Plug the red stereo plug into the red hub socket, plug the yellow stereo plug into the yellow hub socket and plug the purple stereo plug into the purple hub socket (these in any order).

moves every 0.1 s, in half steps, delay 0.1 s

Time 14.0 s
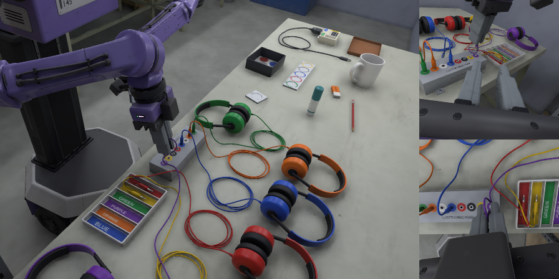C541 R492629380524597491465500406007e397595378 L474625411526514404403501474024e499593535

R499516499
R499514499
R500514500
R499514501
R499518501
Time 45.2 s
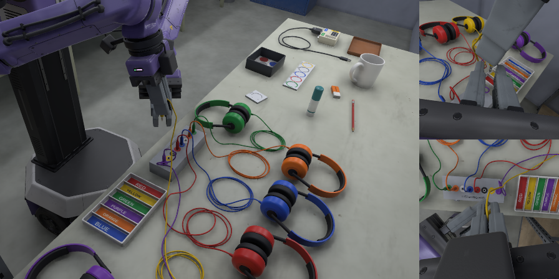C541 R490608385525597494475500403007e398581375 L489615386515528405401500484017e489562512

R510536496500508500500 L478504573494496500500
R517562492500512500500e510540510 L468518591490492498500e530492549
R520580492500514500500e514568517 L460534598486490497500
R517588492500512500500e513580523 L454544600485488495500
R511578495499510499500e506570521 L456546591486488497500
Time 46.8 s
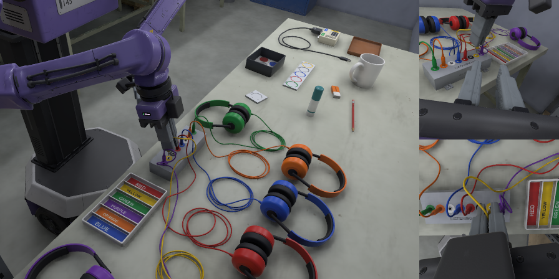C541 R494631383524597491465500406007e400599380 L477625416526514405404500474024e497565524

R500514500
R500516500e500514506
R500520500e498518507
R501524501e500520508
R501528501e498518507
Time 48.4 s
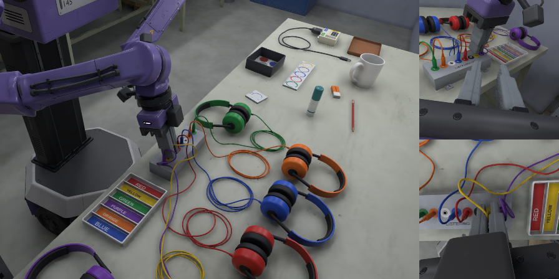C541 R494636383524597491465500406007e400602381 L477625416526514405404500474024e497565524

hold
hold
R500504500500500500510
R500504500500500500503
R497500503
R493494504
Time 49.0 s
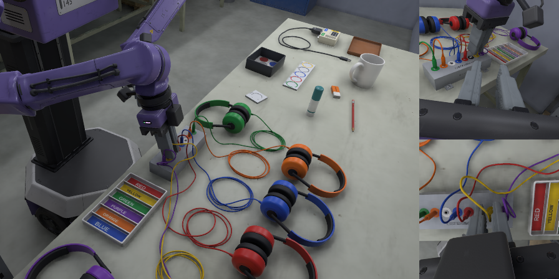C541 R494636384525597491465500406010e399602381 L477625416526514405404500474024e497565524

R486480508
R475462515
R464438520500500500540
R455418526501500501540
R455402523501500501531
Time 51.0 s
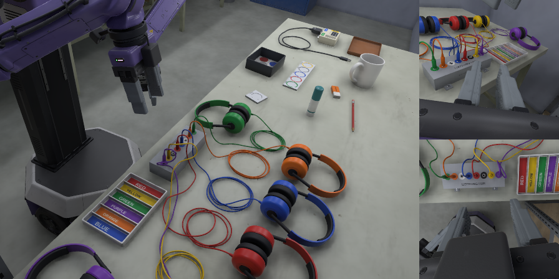C541 R482607390524597492465501406060e395589375 L477625416526514405404500474024e497565524

done
